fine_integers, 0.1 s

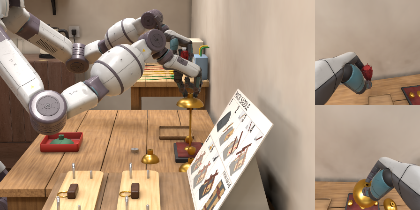R 827 -194 243, 17 37 -91, 91 -41 0, 7, tips 22 39 153, 24 76 155, 9 56 78. L 859 142 304, 4 -40 -91, -100 -9 -1, 0, tips 22 -45 152, 24 -74 154, 9 -56 78. Base. Camera 492 -1942 590, 12 97 -22, 99 -12 0
82723,-19384,24339,-24167,-15566,-5123,667,2228,3914,15296,2354,7623,15498,899,5618,7843,85945,14235,30431,20862,-19154,4527,0,2186,-4486,15250,2390,-7428,15412,871,-5602,7850,0,0,0

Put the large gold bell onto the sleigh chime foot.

82762,-19439,24297,-24174,-15565,-5132,0,2348,4766,15093,2437,6758,15266,899,5573,7880,85924,14233,30450,20862,-19154,4529,0,2495,-6497,14543,2696,-5484,14697,870,-5608,7846,-4,-5,-3
